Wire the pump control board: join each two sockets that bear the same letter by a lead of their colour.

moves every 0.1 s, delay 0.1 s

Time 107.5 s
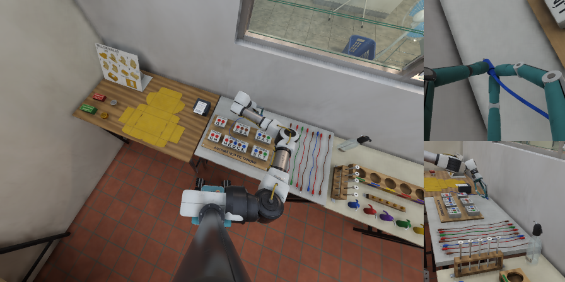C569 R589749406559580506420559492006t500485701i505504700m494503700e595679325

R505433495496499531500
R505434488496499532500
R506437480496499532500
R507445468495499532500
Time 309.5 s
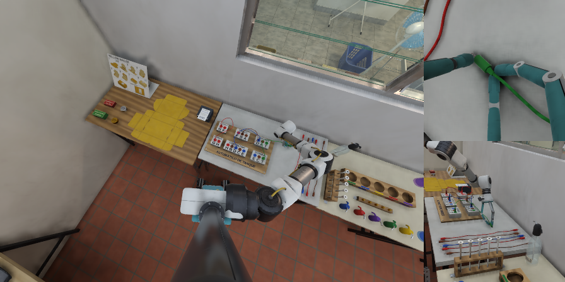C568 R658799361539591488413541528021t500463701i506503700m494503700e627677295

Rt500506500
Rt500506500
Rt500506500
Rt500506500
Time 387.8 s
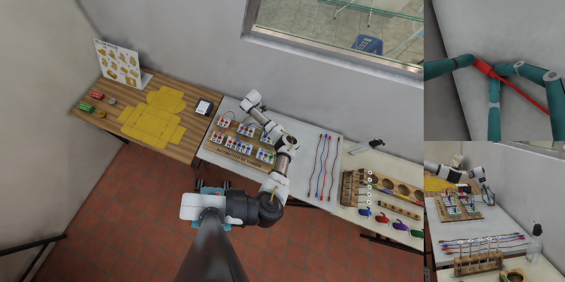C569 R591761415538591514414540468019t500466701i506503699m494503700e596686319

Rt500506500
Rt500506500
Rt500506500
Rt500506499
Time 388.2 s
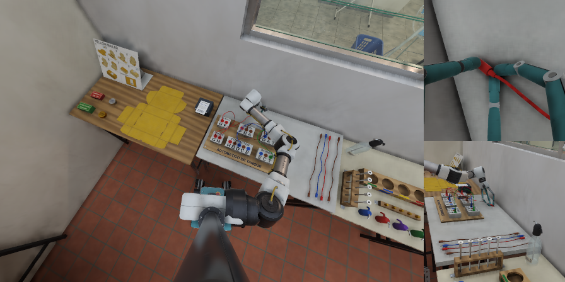C569 R591761415538591514414540468014t500473701i506503699m494503700e596686319

Rt500508499i499501501
Rm500499499
R499498499t500506499i498500501m500498499
Ri497498500m501496499
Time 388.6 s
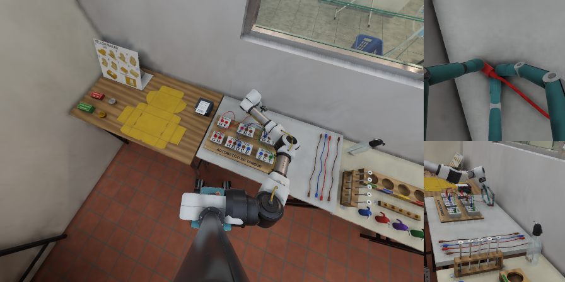C569 R591761415538591514414540468012t500478701i506504700m493505700e596686319

Ri498497499m502494498
R499498499500500499500i500497499m503492498
R498498499501500497500
R498499499502500495500
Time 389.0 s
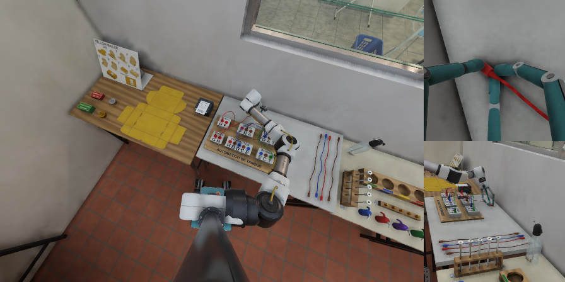C569 R591761415538591514414541468011t500478701i505503700m493504700e596686319

R497499499503500494500
R497499498503500493500
R497498499503500493500
R497498499502500493500i500502499m502501500
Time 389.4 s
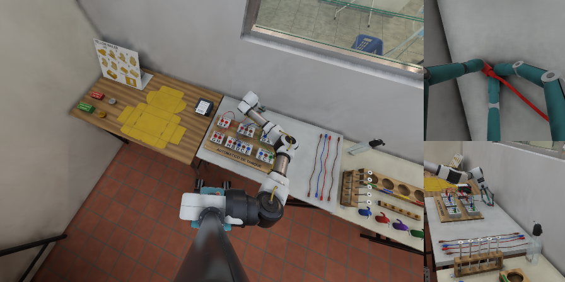C569 R591761415544588517417548470010t500478701i506502700m494503699e595687319

R497498499502500493500i500503499m502502500e496500503
R497498498502500493500i500502499m503502500
R498498498503500493500i499500499m502499499
R498499498503500493500t500503500i498498500m502496499
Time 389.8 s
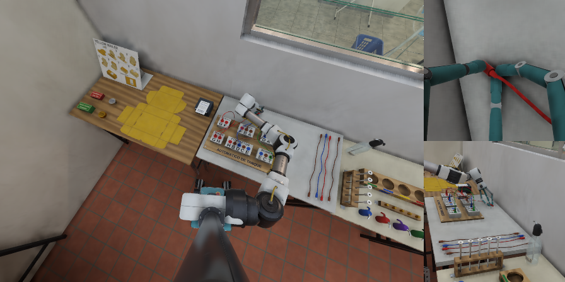C569 R591760415551584519421555471010t500481700i506505699m495506700e594686319

R498499498503500493500t500504499i497497500m501493498
R497499499502500493500
R498498499502500493500
R498499498502500493500i501501500m500499500
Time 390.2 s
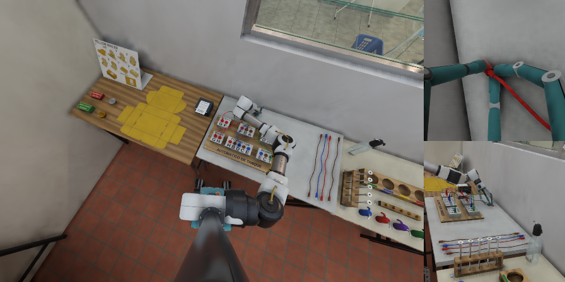C569 R591760415557579521426561473008t500482700i505503700m494503700e593687320

R498499498503500493500i502501500m501499500
R497499498503500494500i502501500m502499500
R498498499m503497499
Ri499500500m504495498
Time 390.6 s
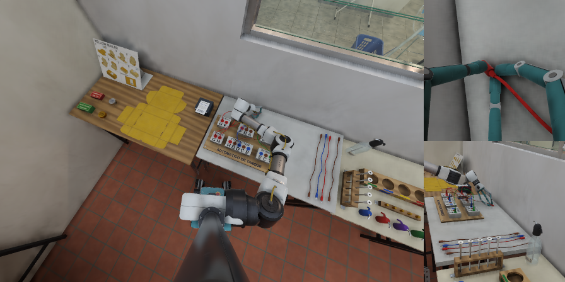C569 R591760415563574524431567475009t500483700i507504700m494505700e591689320

Rm503494498
hold
hold
hold
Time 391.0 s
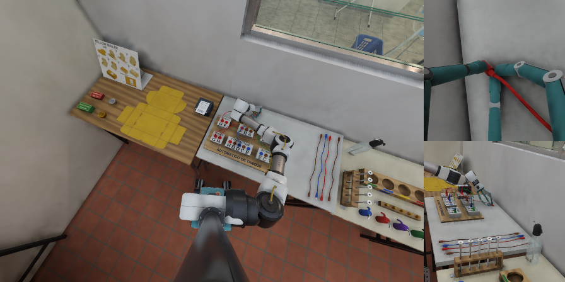C569 R591760415564573524431568475008t500482700i506504700m495504700e591689320

Rt500505500m500499500
Rm500498499
hold
Rt500507499m501495499
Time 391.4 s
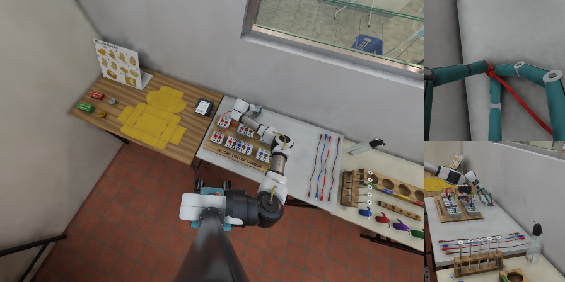C569 R591760415564573524431568475008t500484701i506504700m493505700e591689320

Rt500508498i500499500m502493498
Rt500508498m503492498
hold
hold
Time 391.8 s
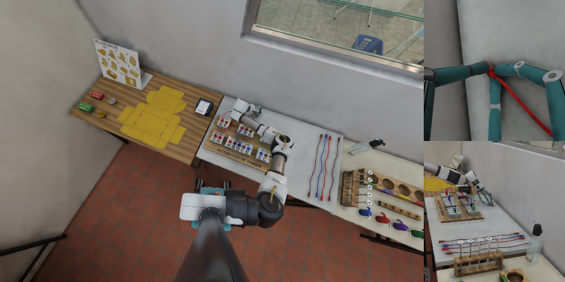C569 R591760415564573524431568475007t500486701i506504700m493505700e591689320

hold
R499489499
R499479499
R499462499
R499452499
R499459499
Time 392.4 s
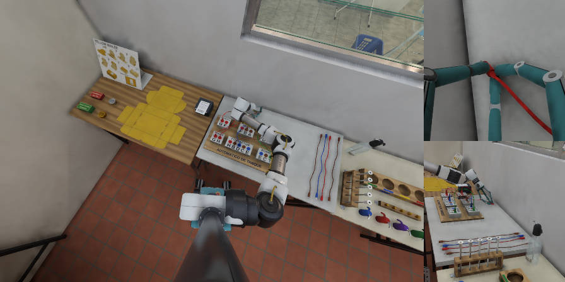C569 R591755415564573524431568475007t500486701i506504700m493505700e593687320

hold
R499490498499500500500
hold
hold
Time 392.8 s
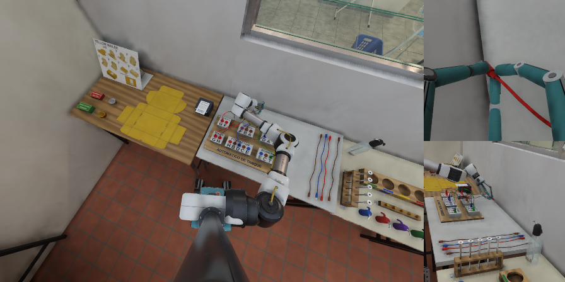C569 R591745415564573524431568475007t500486701i506504700m493505700e595683321

hold
hold
R496486497496499508500
R492474494492498517500
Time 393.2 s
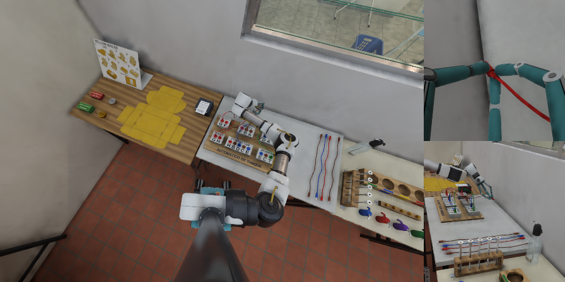C569 R591745415564574524431568475007t500486701i506504700m493505700e595683321

R491463491488496525500
R490461490485494528500
R489458490484492529500
R486455490483490528500
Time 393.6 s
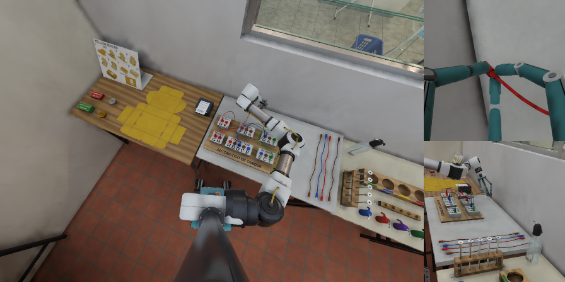C569 R588737412545588516419547465007t500486701i506504700m493505700e599677320

R482450487483488527500e503468505
R478447483483486525500e501459507
R473445477484484521500e503451505
R468446470486483517500e506448501
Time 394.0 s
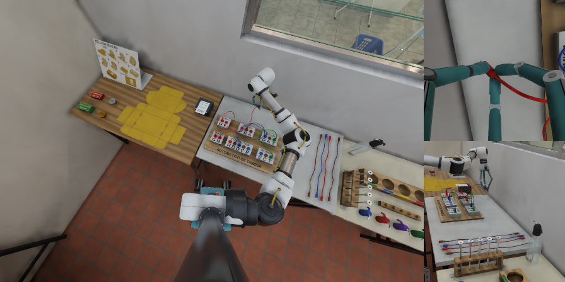C569 R581724407515599501415513448007t500486701i506504700m493505700e601667321

R463452462487482514500e508450497
R460460456487482512500e507454495
R457472451487482510500e507457492
R457482447487482509500
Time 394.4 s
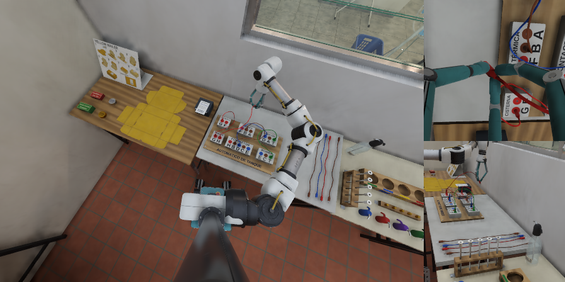C569 R568708396499599487427490432007t500486701i506504700m493505700e604650321

R456490445487482509500e505477494
R456496443486482508500
R456502444486482507500
R457509445486483506500
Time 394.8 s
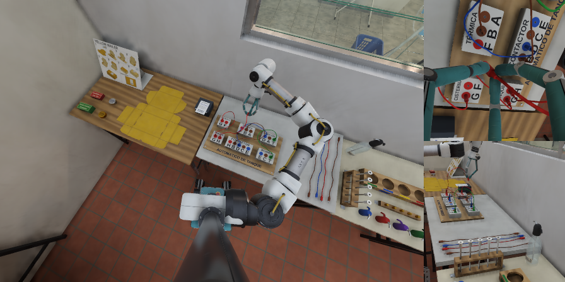C569 R554704378493596472444474421007t500486701i506504700m493505700e606641318

R461523450489486505500
R467537457492491503500e500507501
R477552470e499511502
R486561482e499516502
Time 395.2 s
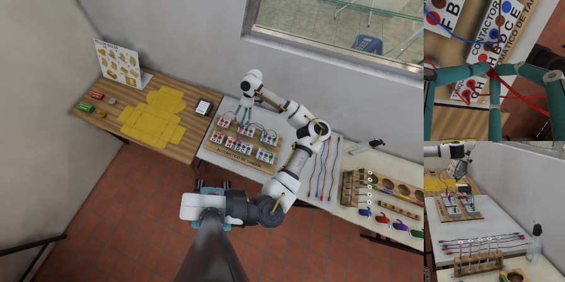C569 R542710360494591459460460417007t500486701i506504700m493505700e605644319

R488564488
R486560488
R479543484
R475525482
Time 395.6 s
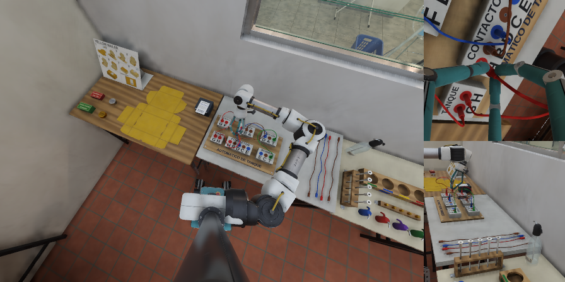C569 R537731355495590457461458418007t500486701i506504700m493505700e604651320

R479510485
hold
hold
hold
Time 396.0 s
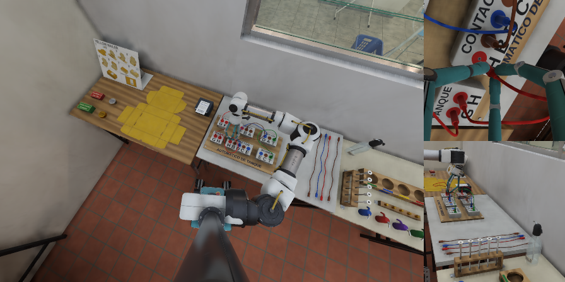C569 R531737350495590457461459418007t500486701i506504700m493505700e603655322

hold
hold
hold
hold
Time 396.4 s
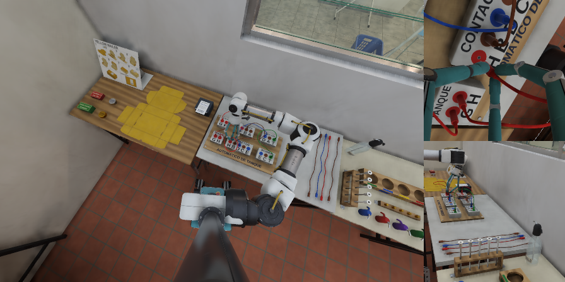C569 R531737350494590457461459418007t500486701i506504700m493505700e603655322

hold
hold
R499500499
R500502499
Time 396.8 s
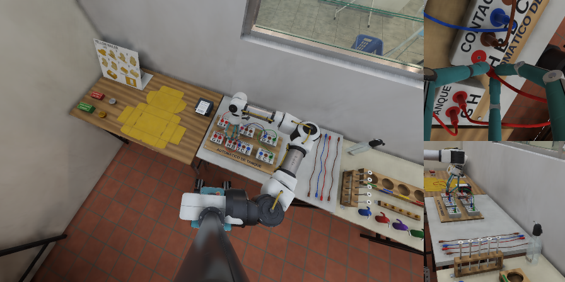C569 R531737350494590457461459418007t500486701i506504700m493505700e603655322

R500504499500500501500
R500505500
R500505500
R499505499
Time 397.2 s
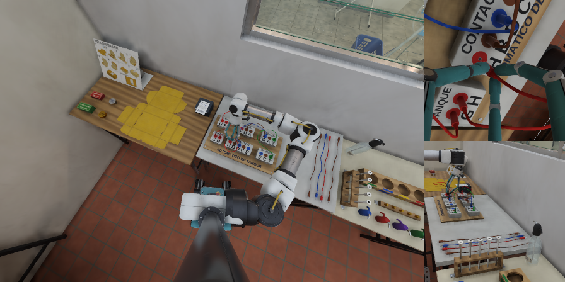C569 R531739350494590457461458418007t500486701i506504700m493505700e603655321

R498504498
R498504498
R498503498
R498502498
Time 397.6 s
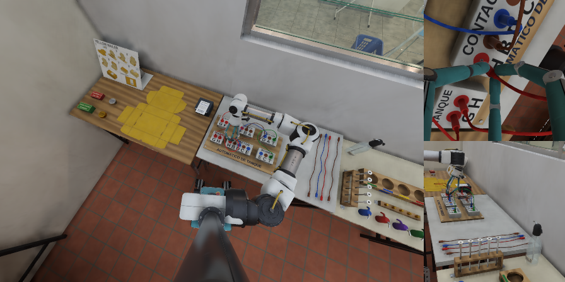C569 R531741350493590457461458418007t500486701i506504700m493505700e603657321

R498502498
R498502499
R499502499
hold
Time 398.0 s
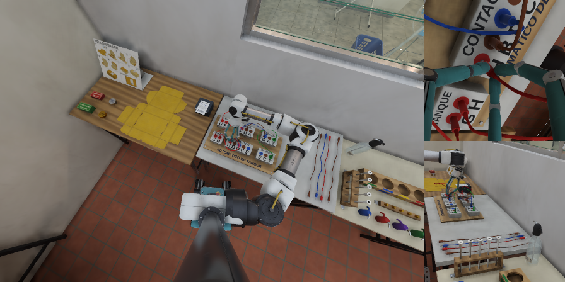C569 R531742350493590457461458418007t500486701i506504700m492505700e603657321

hold
hold
hold
hold
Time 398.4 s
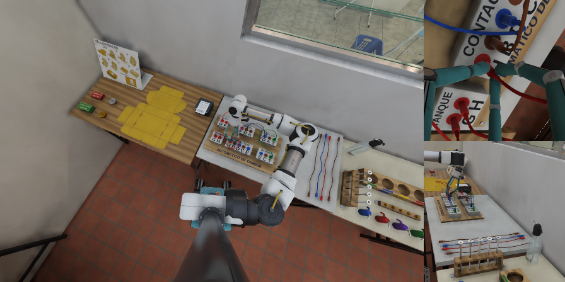C568 R531742350493590457461458418007t500486701i506504700m493505700e603658322

Rt500504498i499499499
R499499499502500499500t500505498i498499499m503494498e502497499
R499498498508499498500t500506498e509493494
R498497496514499498500t500508497i497499499
R498497495517499498500i497498499
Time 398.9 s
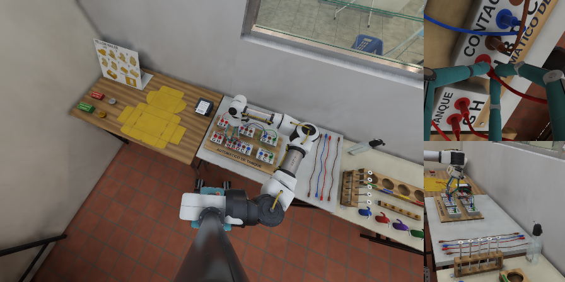C569 R531742350494591460461461417007t500486700i506504699m493506700e604656321

R498497494518499498500t500508498
R498497495518499498500
R497497495517499498500
R497497495516499498500
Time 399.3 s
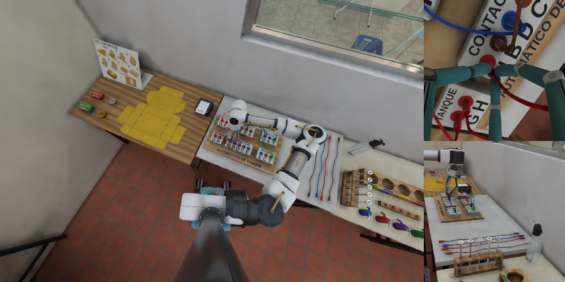C568 R531742350497598478462479410006t500488700i505504699m492506700e609654317

R497498496514499498500
R498498497512500498500
R498498497509500498500
R498499498506500499500t500498500i501500500
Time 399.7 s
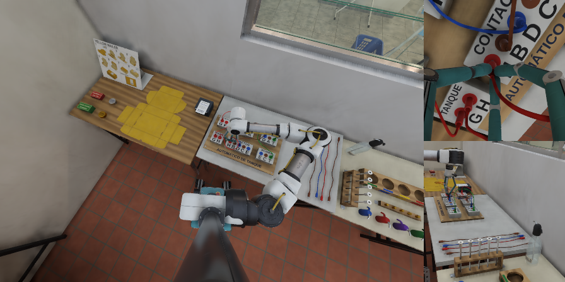C568 R530742350499600495462495408004t500490699i505503699m492505700e612654314

R498499498t500497500i502500501
R499499499t500497500i503500501m503495498
Ri502501501
Rt500504500i500501500m502497499
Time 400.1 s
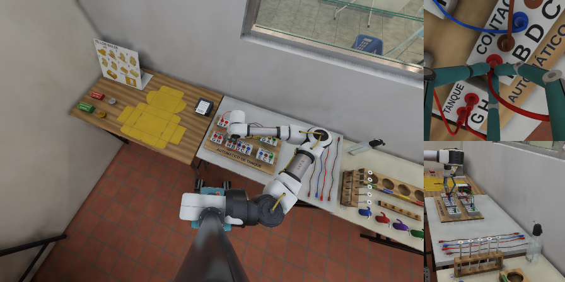C568 R530742350500600500462500407006t500486700i506503700m493502699e613654314

Ri499500500m502496499
hold
Rt500506499
Rt500507499
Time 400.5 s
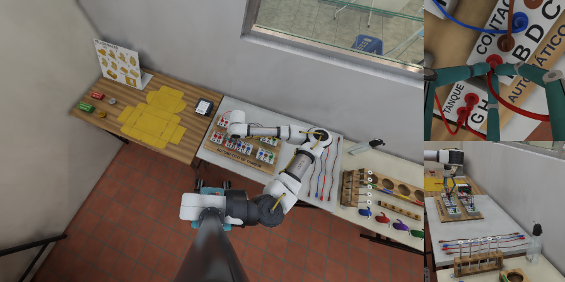C568 R530742350500600500462500407006t500487701i506503700m493502699e613654314

Rt500508498
Rt500508497m503495498
Rt500508497
hold
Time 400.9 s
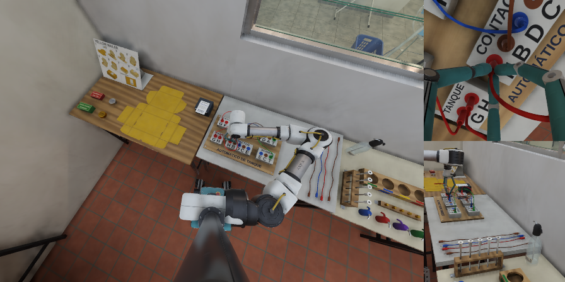C568 R530742350500600500462500407004t500489700i506503700m492503700e613654314

hold
hold
Rt500506499i499500499
Ri499499499
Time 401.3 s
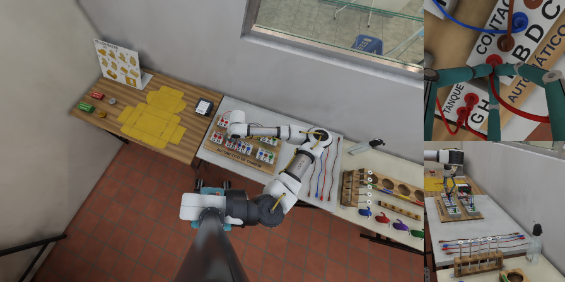C568 R530742350500600500462500407004t500490700i506503700m492504699e613654314

Rt500507498i498499499
Rt500508497i499499500
hold
Rt500508497i501500500
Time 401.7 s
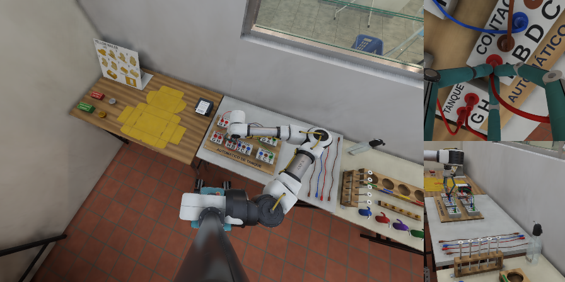C568 R530742350500600500462500407003t500491700i505503699m492504700e613654314

hold
hold
hold
R499502499t500506499
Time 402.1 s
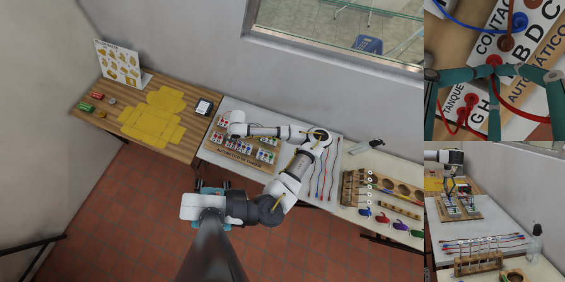C568 R530742350500600500462500407004t500492699i506504699m492505700e613654314

R500505499i499499501
R500507498e502502498
R501509498t500508497i498498500m503495498
R500509498
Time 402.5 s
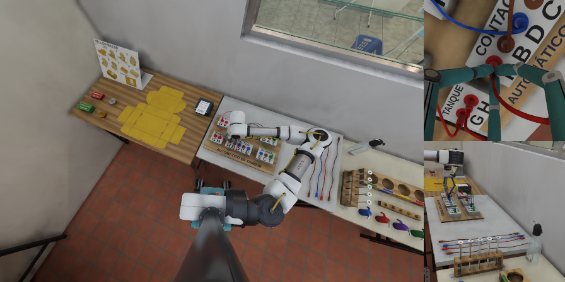C568 R530743350500600500462500407003t500492700i506503700m492505700e613654314

R500511498
R501513497
R501515497
hold
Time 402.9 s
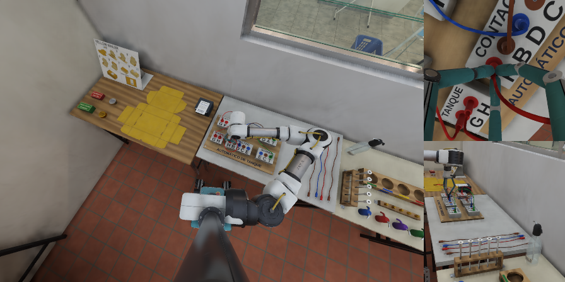C568 R531745351500600501462501407003t500493699i506504700m492506699e613655314

R499509497
R498504498
R497499499t500504499
R497498499
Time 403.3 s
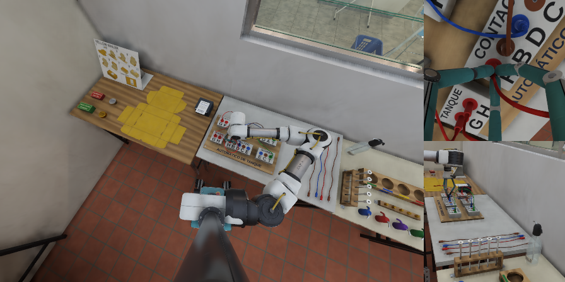C568 R531745351500600501462501407004t500493699i506504700m492506699e613655314

Rm502496500
R498499499
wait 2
Rt500497499i503502499m497502499
hold
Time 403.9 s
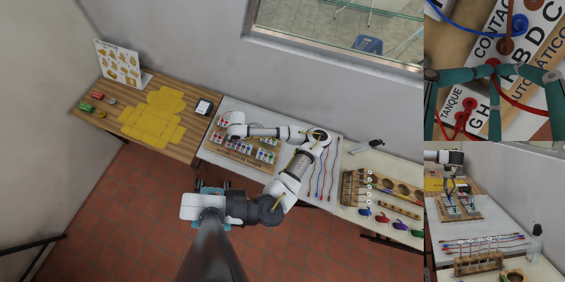C568 R530744350500600500462500407004t500492699i506504700m492506699e613655314

hold
Rt500497499i505503501m497502501
Ri504502501m498501501
Rt500496500i502501501m499500501
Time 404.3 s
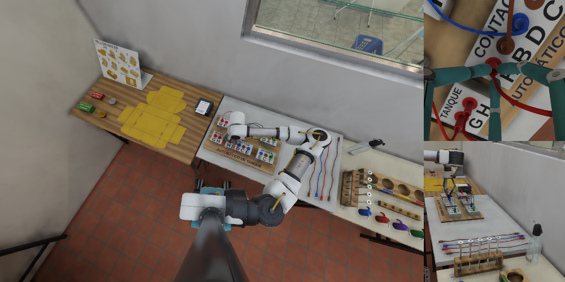C568 R530745350500600500462500407012t500489698i510506700m489508699e613655314

Rt500493501i501500500
Rt500493501m500499500
Rt500493501i501501499m499500500
Rt500493501
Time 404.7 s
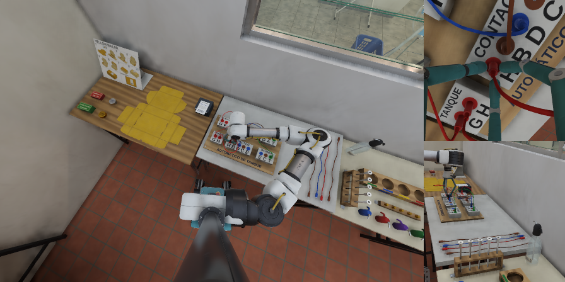C568 R530745350500600500462500407019t500481698i513507700m488508699e613655314

Rt500493501
Rt500493501
Rt500494500
Rt500494500
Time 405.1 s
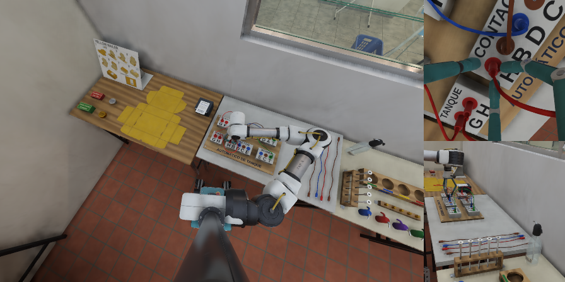C568 R531745350500600500462500407026t500472700i513508699m487508700e613655314

R499496499t500494500
R499492499t500494500e502503497
R499484500t500494500e502502495
R499477499e502498493
